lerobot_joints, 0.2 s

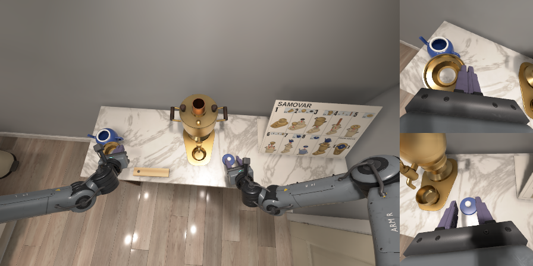R joints 63 30 -144 101 38 -53 -91, 412 -126 86, 70 23 -67, 31 -95 0, 42. L joints 41 67 -108 113 34 -55 -97, 412 361 147, 70 20 -68, 27 -96 0, 4. Torso joints 569. Base. Head 5 69. Camera 216 4 916, 36 3 -93, 8 -100 0
{"right_j1.pos": 62.8, "right_j2.pos": 30.3, "right_j3.pos": -143.6, "right_j4.pos": 100.8, "right_j5.pos": 37.8, "right_j6.pos": -52.8, "right_j7.pos": -91.4, "right_grip.pos": 45, "left_j1.pos": 41.0, "left_j2.pos": 67.2, "left_j3.pos": -107.5, "left_j4.pos": 113.1, "left_j5.pos": 34.3, "left_j6.pos": -54.6, "left_j7.pos": -96.8, "left_grip.pos": 4, "t1.pos": 568.6, "forward.pos": 0.0, "left.pos": 0.0, "turn_left.pos": 0.0, "pan.pos": 4.6, "tilt.pos": 68.8}

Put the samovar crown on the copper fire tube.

{"right_j1.pos": 62.8, "right_j2.pos": 30.3, "right_j3.pos": -143.5, "right_j4.pos": 100.9, "right_j5.pos": 37.8, "right_j6.pos": -52.8, "right_j7.pos": -91.4, "right_grip.pos": 45, "left_j1.pos": 43.7, "left_j2.pos": 66.1, "left_j3.pos": -105.0, "left_j4.pos": 117.7, "left_j5.pos": 29.6, "left_j6.pos": -57.7, "left_j7.pos": -99.2, "left_grip.pos": 0, "t1.pos": 568.7, "forward.pos": 0.0, "left.pos": 0.1, "turn_left.pos": 0.0, "pan.pos": 4.5, "tilt.pos": 68.8}
